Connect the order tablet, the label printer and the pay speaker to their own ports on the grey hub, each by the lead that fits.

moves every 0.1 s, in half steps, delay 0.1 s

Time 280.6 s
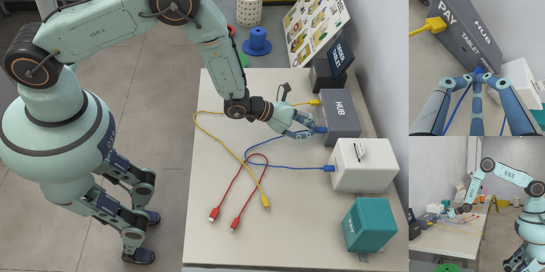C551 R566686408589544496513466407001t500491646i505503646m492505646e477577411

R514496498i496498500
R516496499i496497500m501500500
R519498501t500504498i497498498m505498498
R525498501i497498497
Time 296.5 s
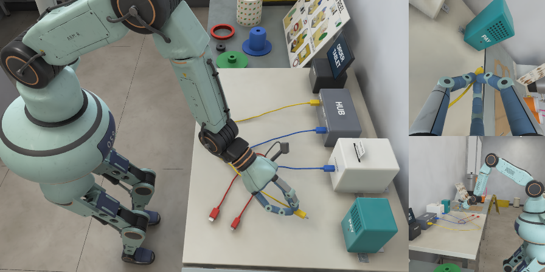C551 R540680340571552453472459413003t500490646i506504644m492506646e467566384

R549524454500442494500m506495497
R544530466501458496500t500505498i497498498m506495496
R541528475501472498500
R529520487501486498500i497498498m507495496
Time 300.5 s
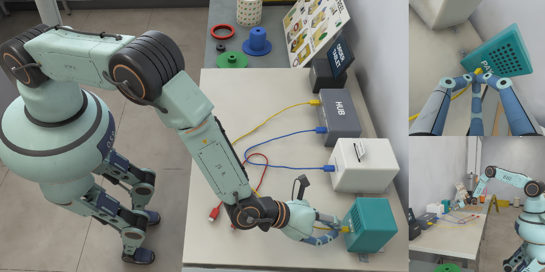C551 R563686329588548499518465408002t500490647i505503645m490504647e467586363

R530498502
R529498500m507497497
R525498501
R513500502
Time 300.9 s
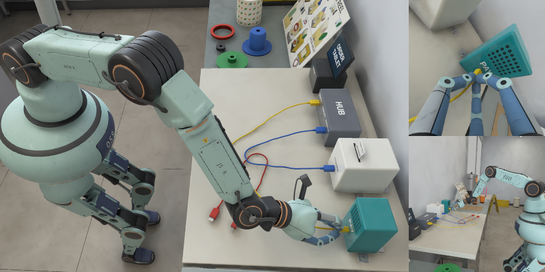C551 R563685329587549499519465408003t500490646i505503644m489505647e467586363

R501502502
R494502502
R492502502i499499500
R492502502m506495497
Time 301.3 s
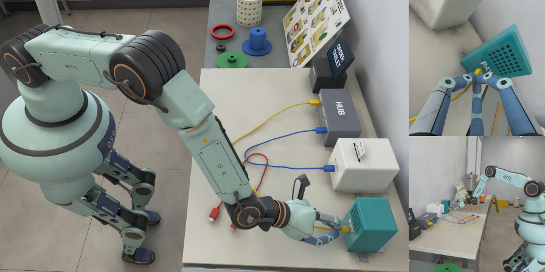C551 R563686329588548499518465408002t500491646i505503644m490506647e467585363

Rm506495497
hold
hold
R502500499t500502499i500500499m503496497
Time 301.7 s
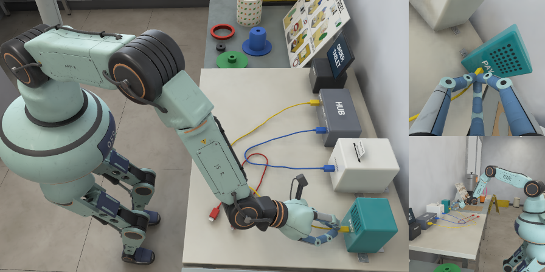C551 R562686330588548499518465408001t500491646i506504645m492506647e466585363

Rt500496500i505502501m498499499
R502500499t500491500i510505501m493503499
R500500500t500489500i511506501m491504500
R494494500i508505501m491504500
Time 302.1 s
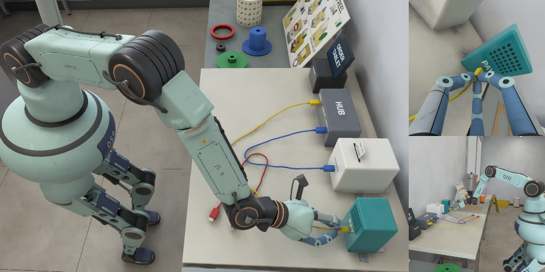C551 R562686330588548499518465408011t500486646i511506646m489507646e466586363

R485484500m495502501
R471470502500502500500
R460464506500508500500
R453466512500522500500
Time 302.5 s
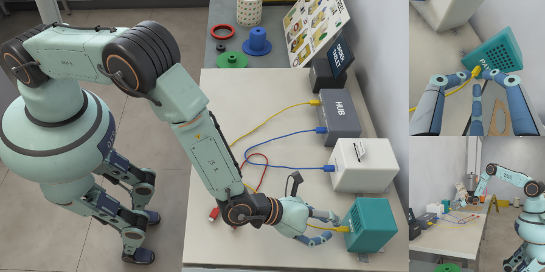C551 R557681330588548498517465408025t500480646i517510646m482510647e465581363

R456476520499534502500
R459486525499544502500
R464496525499552502500
R466500525499556502500
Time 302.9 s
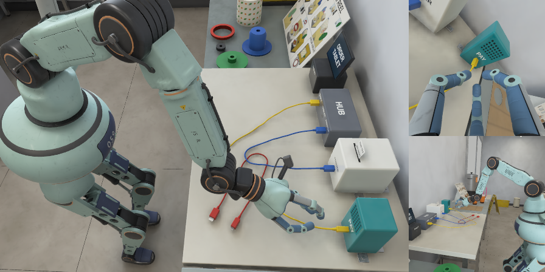C551 R548677333584548474492465407025t500480646i517510646m482510647e464569371

R466502527497556505500
R466502525497556505500
R466502527499558504500
R468500526499558504500
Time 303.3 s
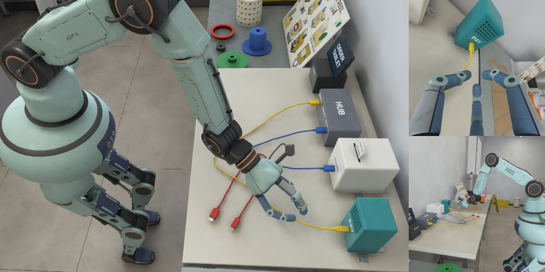C551 R540677338565550442456463419025t500480646i517510646m482510647e467565386

R470500526499556504500
R468502526499558502500
R470502526501558502500
R470504526501558504500
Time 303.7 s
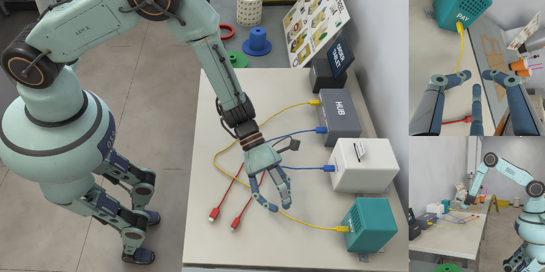C551 R532676342535550421427461444025t500480646i517510646m482510647e471566398

R470506526501556504500
R471512523501556504500
R471518523503556503500
R470524524503556503500
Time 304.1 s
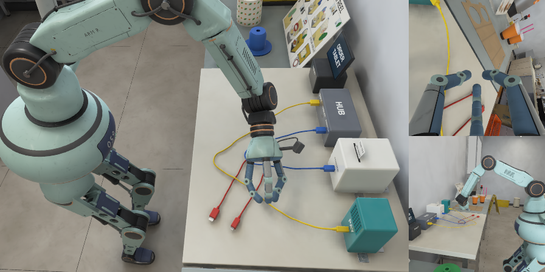C551 R524678347498552414411459478025t500480646i517510646m482510647e475573405

R471526523503556503500
R473526521503552503500
R475522516501546502500
R482516510501532502500
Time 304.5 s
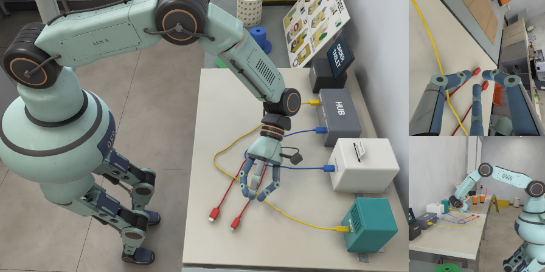C551 R517683352464553423410458513025t500480646i517510646m482510647e480585405

R487510506501520502500
R495504504500510500500
hold
hold
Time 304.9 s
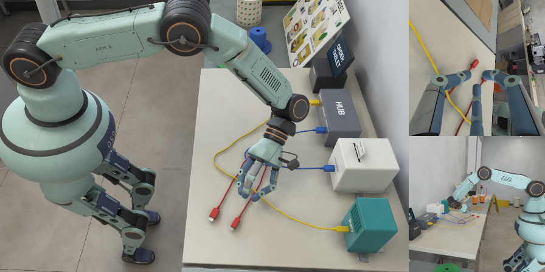C551 R514685354453553429413457526025t500480646i517510646m482510647e481591404

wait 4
R494504487
R486508475
R480516462502498499500
R479524456
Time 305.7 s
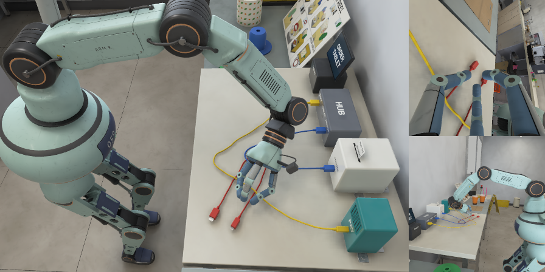C551 R513686351453553429413457526025t500480646i517510646m482510647e481591402

R483530465
R490534480
R495528491
R497518497
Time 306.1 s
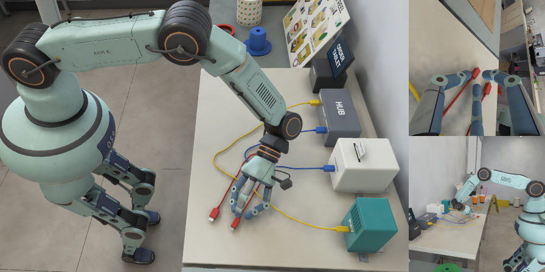C551 R509693344454553429413457525025t500480646i517510646m482510647e481593398

hold
R500506500500498500500t500499501
hold
Rt500498502
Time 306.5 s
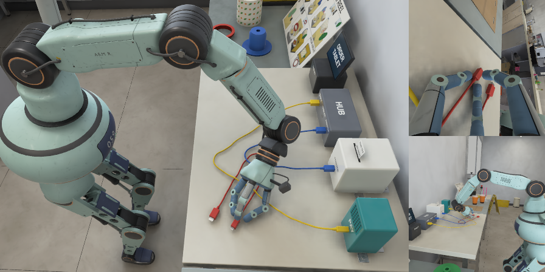C551 R509694343454553428413458524023t500482645i517510646m484511646e481595398

Rt500497502
Rm498498500
Rt500502501i496497500m503496500
R498502501t500503501
Rt500504501m503497500
Rt500504500i496498500m504497500
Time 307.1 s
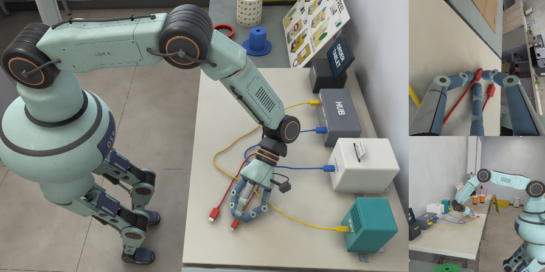C551 R509695343455553428413458524017t500485646i515509647m486509646e481595398

R498502501t500504500i496498500m504497500
Ri496498500
R500502500t500503499i496498498m503498498
R500506500t500503498i496498497m504498497
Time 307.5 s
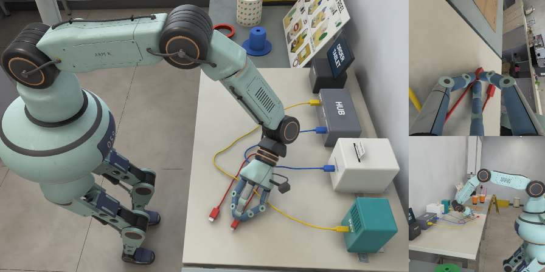C551 R509695344455553428413457524008t500489647i511506647m490506647e481595398

R500508500t500504499i497498498m504497498
R500508500
R500510500t500502500i498499500
R498510501t500502499m503495498
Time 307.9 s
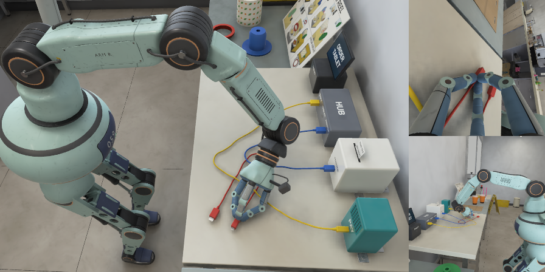C551 R509695343455553428413458524003t500492646i508505645m491508646e482596398

R498508501t500502499i497498499m504494497
R498504501t500503499i496497498m505494497
R498500501
R498498501
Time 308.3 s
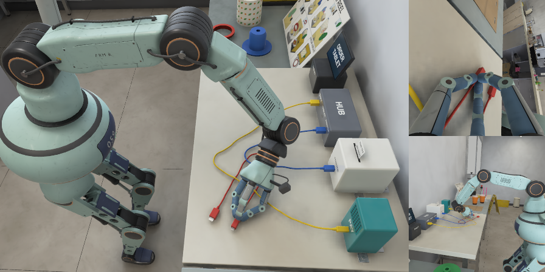C551 R509696343455553428413458524003t500492646i507505645m492508646e482596398

R498494501m505494497
R501488502
R503482503
R503476503t500503498i498499499m504495497
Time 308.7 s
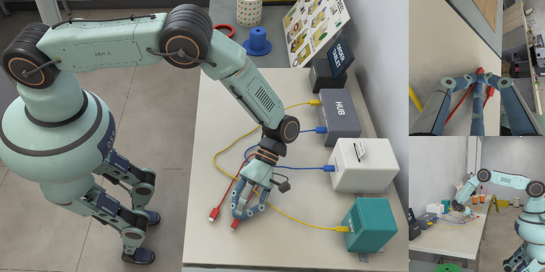C551 R509694344455553428413457524002t500492646i506504645m492507646e481594398

R501474504t500503499i499499500m503496498
R501482504t500502499m502496498
Rt500503499m503495498
Rm503496498
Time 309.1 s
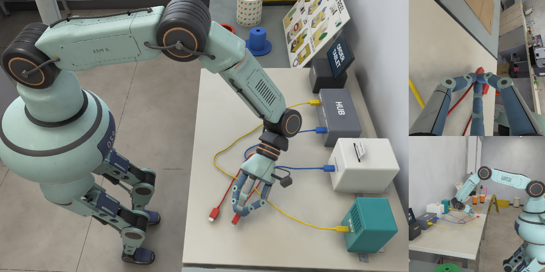C551 R509689345455553429413457524003t500491647i507504645m492507646e481590399

Rt500503499i500500499m502496499
R499498498i499499499m503496498
R495496491t500506498i496498498m506494497
R490492482t500505498m505495497
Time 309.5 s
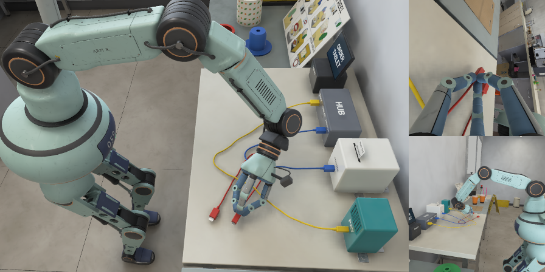C551 R509689345454553429413457524003t500491647i507504645m492507647e481590399

R482484468500498500500t500504498i498499499m504496498
R476476455500496500500
R471470444500494500500
R467468439500494500500m504495497
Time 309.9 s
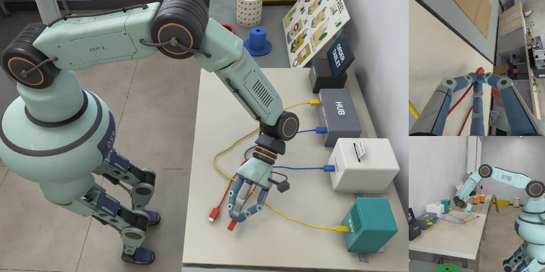C551 R506686338456553428412457523002t500491647i506504645m492507647e479585395

R467468439500494500500
R468466436500494500500
R470464436500492500500
R474464435500492500500
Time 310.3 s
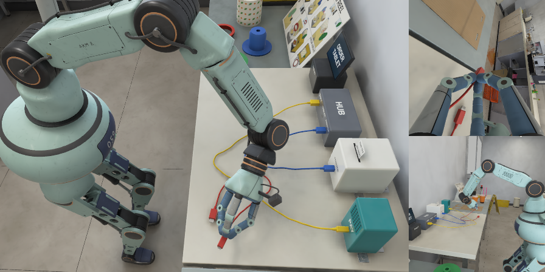C551 R499679324459553426411457518002t500491647i506504645m492507647e474576388

R477464436498492501500
R477464436498492501500
R475464437500490500500
R475464437500490500500
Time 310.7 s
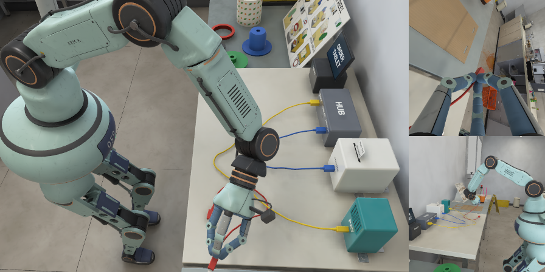C551 R493671310464553423411457513002t500491647i506504645m492507647e468568381

R478466442500492500500
R481472451500494500500
R487480464
R492488480498496501500
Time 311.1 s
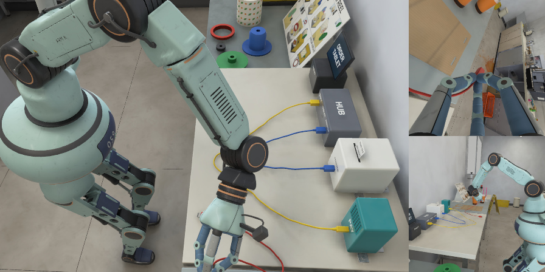C551 R488663297468553422410457507002t500491647i506504645m492507647e462562376

R497492490
hold
hold
hold
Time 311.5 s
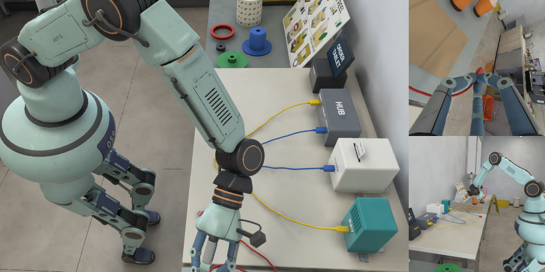C551 R487662294470553421410457506002t500491647i506504645m492507647e460561375

R504490501498494499500
R513474502494484500500
R524448503488472502500
R533426505482458501500
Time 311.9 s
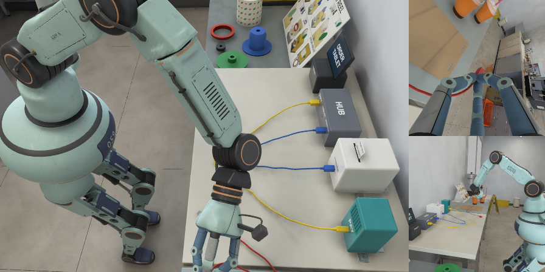C551 R489658294477550417410457500002t500491647i506504645m492507647e459559376

R542416506480448502500
R550416512477444501500
R561426528479438498500
R573440543484432496500t500505498i497498499m505495497
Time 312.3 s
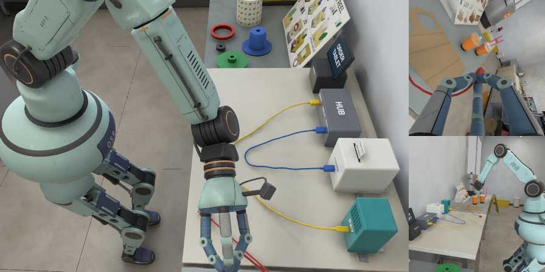C551 R501639296512536407416454472002t500491647i506504645m492507647e452547382

R581454553486430496500
R586462564488426495500t500506497i496498498m506494496
R581472574492426494500i495497497m507494496
R573480584494428495500
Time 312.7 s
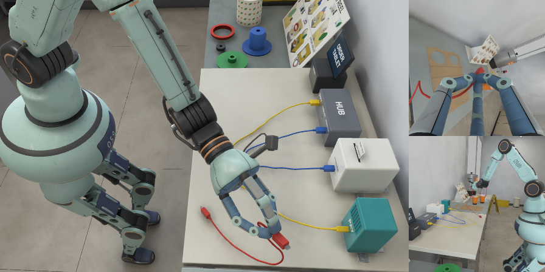C551 R519629309558527423439452437002t500492647i506504645m492507647e444540385

R562492596497432497500t500506497
R555502607498434499500
R550504610499436498500
R546508611500438500500
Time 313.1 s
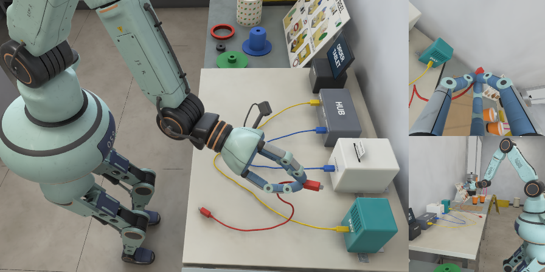C551 R533628332588524459475451416001t500492647i506503645m492507647e442538385

R540514613501440502500
R534522613501444502500
R526530613501448502500
R521536613499454502500
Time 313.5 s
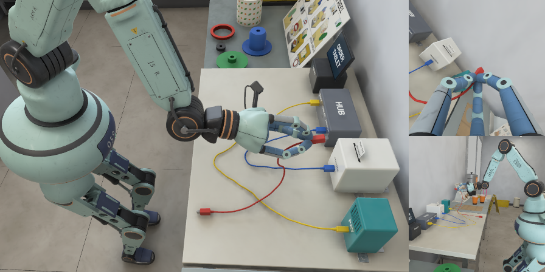C551 R541632358597526499512452413001t500492647i506503645m492507647e444540385

R518542616499456502500
R516544616499456504500
R514544615499458504500
R514546615499462504500
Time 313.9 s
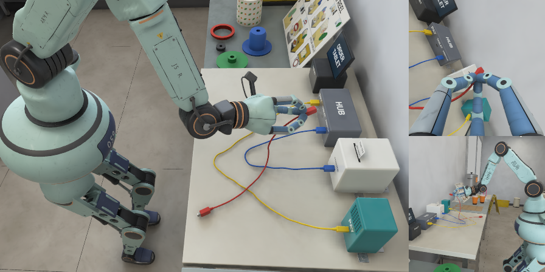C551 R545641384591529530541452422001t500492647i506503645m492507647e451545386

R515548612497468505500
R514548609496476507500
R510550610496482507500
R510552610496486507500
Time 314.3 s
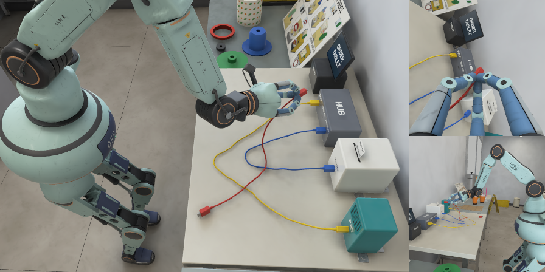C551 R547651410581534548559453434001t500492647i506503645m492507647e459551392

R510554610496488507500
R510554610496488507500
R507554608494490508500
R507552608494494508500
